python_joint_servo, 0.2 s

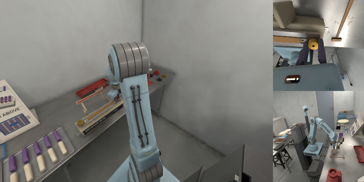R joints 24 16 0 112 -16 61 121, 451 -176 80, 0 0 -100, 31 -95 0, 25. Torso joints 401. Base. Camera -2 121 550, 53 -58 -62, -74 -68 0
arm.servo_j([0.420, 0.281, -0.004, 1.954, -0.284, 1.057, 2.115])
arm.gripper.move(0.025)
torso.move(0.401)
base.move(0.000, 0.000, 0.000)

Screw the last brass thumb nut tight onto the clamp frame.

arm.servo_j([0.351, 0.270, -0.097, 1.966, -0.249, 1.056, 2.518])
arm.gripper.move(0.000)
